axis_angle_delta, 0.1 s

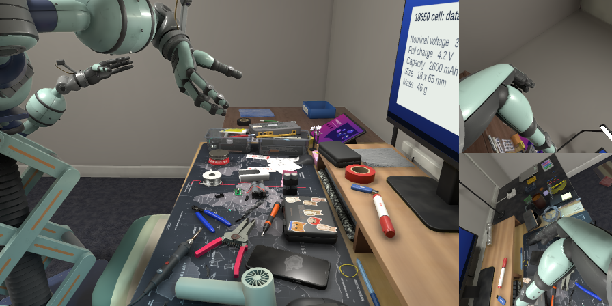R 345 -664 317, 59 -64 -49, -80 -47 -36, 96, tips 15 -12 123, 23 106 124, 6 106 125, -10 40 66. L 471 69 304, 37 -91 17, -89 -40 -20, 96, tips 15 12 123, 21 -106 124, 4 -106 125, -13 -107 122. Camera -92 -1129 433, 64 68 -36, 73 -69 -2

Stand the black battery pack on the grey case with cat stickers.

right position: 1.7 -1.4 -5.4; rotation: 0.75 0.63 0.20 4.7; thumb: 0.0 0.0 0.0; index: 0.0 0.0 0.0; middle: 0.0 0.0 0.0; ring: 0.0 0.0 0.1
left position: 0.0 0.0 -0.1
